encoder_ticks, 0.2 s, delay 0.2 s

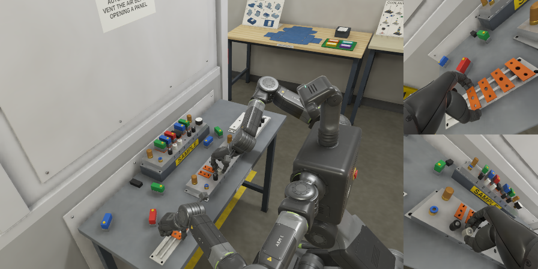R joints 114 7 -104 111 65 -84 110, 434 61 53, 2 1 -100, 100 -4 2, 12, tips 14 32 124, 24 60 125, 6 59 124, -10 43 56, -22 42 51. L joints 87 92 -84 121 68 -55 36, 429 413 22, 0 0 -100, -100 -1 0, 56, tips 15 -11 124, 24 -82 126, 7 -82 125, -10 -40 66, -21 -39 60. Torso joints 212. Base. Camera -56 893 970, 46 -66 -60, -84 -53 -6
3347,2125,866,3311,2786,1093,3303,12,14,32,124,24,60,125,6,59,124,-10,43,56,-22,42,51,3042,3100,1088,3420,2821,1424,2454,56,15,-11,124,24,-82,126,7,-82,125,-10,-40,66,-21,-39,60,212,0,0,2048

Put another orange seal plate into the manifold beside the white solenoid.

3337,2120,858,3308,2781,1097,3306,1,18,61,112,21,45,120,5,46,119,-10,43,56,-21,41,51,3052,3102,1102,3420,2839,1405,2444,39,16,-26,124,24,-77,126,7,-76,124,-10,-40,63,-21,-39,56,212,0,0,2048
